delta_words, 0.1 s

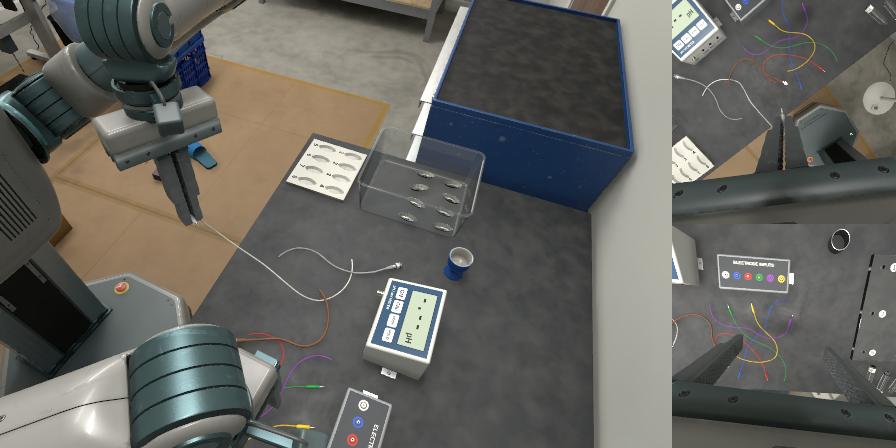R -85 550 83, 0 100 0, -43 0 -90, 128. L -187 464 375, 3 99 -12, -77 -5 -64, 5. Camera 760, 4 79 61, 100 -5 0

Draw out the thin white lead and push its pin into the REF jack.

R right 0 tipaway 0 L left 6 up 65 near 4 tipnear 1 ccw 11 tipright 1 close 5
